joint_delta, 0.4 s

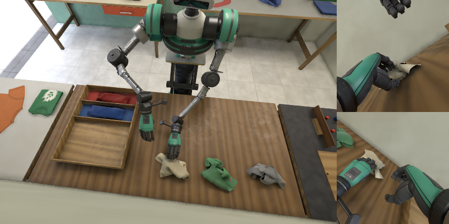R joints 60 45 -64 95 40 -56 47, 602 -148 149, 13 11 -99, 98 12 14, 55, tips 15 12 124, 21 82 125, 4 82 125, -13 82 122, -28 84 109. L joints 53 -6 -83 30 -60 -45 129, 685 -39 31, 76 -5 -64, -64 3 -76, 36, tips 15 -22 124, 21 -72 126, 4 -73 126, -13 -74 122, -28 -75 109. Torso joints 312. Base. Camera 892 -28 962, -47 -5 -88, -12 99 1

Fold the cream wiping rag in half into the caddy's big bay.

Rt500501500i500500500m500500500r500500500l500500500 L499517520533538519448485t500488499i500509499m500507499r500512500l500511500 B500500500
